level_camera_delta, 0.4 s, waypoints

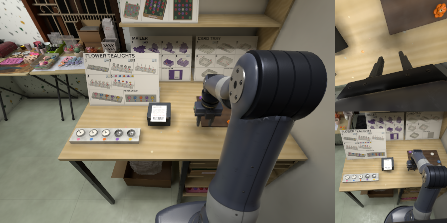R 171 546 464, 0 100 0, 100 0 0, 44. Base. Head -6 45. Camera 632, 0 71 71, 100 0 0

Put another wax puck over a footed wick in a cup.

R645513526499499499500 B500500500
